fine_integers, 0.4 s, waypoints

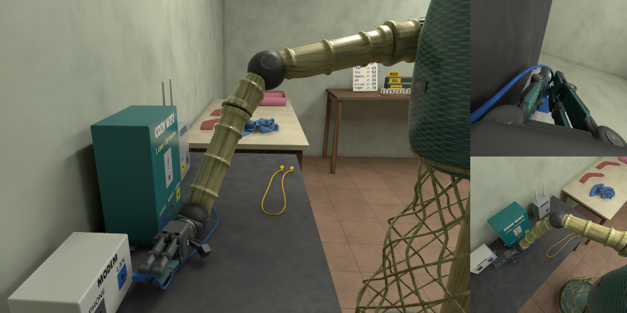R 838 300 51, 22 97 0, 0 0 100, 12. Base. Camera 662 871 502, 1 -95 -33, -100 -1 0
83802,30039,5115,2394,20998,21065,1197,0,0,0

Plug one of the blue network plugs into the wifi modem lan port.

85333,29987,5053,2384,21086,20972,0,2,0,1
